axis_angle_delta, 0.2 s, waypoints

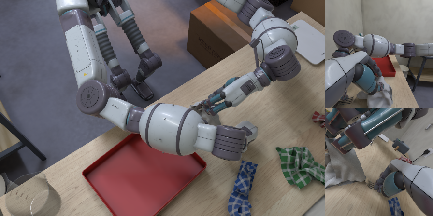R 904 -35 870, 1 1 -100, -4 100 1, 0, tips 16 56 151, 30 55 152, 4 65 154. L 756 -48 980, -47 -37 -80, -36 91 -21, 22, tips 21 -37 153, 30 -79 154, 6 -79 154. Base. Camera 1069 -467 1790, -41 29 -87, 58 82 0

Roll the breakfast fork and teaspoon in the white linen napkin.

right position: 0.1 -0.1 -1.0; rotation: -0.71 0.70 -0.04 0.4; thumb: 0.9 2.9 -1.4; index: -0.2 -1.3 -0.7; middle: 0.2 -1.2 -0.6
left position: 0.0 0.2 -0.4; rotation: -0.04 0.98 -0.19 0.1; gripper: 2.2; thumb: 0.0 0.0 0.0; index: 0.0 0.0 0.0; middle: 0.0 -0.1 0.0
base: 0.0 0.0 0.0
